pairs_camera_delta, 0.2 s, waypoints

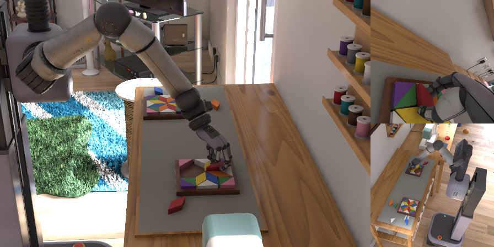R 92 111 1571, 4 90 44, 73 28 -62, 25, tips 13 19 104, 20 57 105, 5 56 106, -9 35 49. Base. Camera 839, -1 -90 -44

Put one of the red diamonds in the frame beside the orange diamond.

position x=+0 y=+1 z=+2 rotation rx=-0.7 ry=-0.7 rz=+1.3 grip=-15 thumb thumb_x=+0 thumb_y=+7 thumb_z=-1 index index_x=+0 index_y=-3 index_z=-1 middle middle_x=+0 middle_y=-4 middle_z=-1 ring ring_x=+0 ring_y=+0 ring_z=+0 | base forward=+0 left=+0 turn_left=+0.0
